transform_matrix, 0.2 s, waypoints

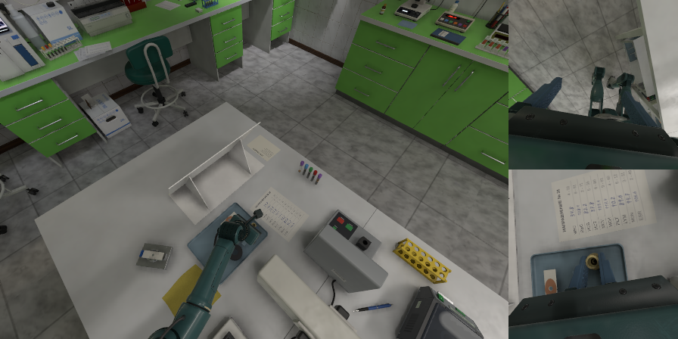R 525 -723 40, 34 -37 -87, -72 -69 1, 19. L 326 243 313, 0 0 -100, 0 -100 0, 110. Base. Camera 257 -692 860, 55 -7 -84, -10 -99 1
right matrix: 0.603 -0.720 0.343 0.525 -0.620 -0.694 -0.366 -0.723 0.502 0.008 -0.865 0.040; gripper: 0.019
left matrix: 1.000 0.000 0.000 0.326 0.000 -1.000 0.000 0.243 0.000 0.000 -1.000 0.313; gripper: 0.110
base: 0.000 0.000 0.000

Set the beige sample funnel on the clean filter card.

right matrix: 0.603 -0.721 0.342 0.525 -0.621 -0.693 -0.367 -0.722 0.502 0.008 -0.865 0.048; gripper: 0.011
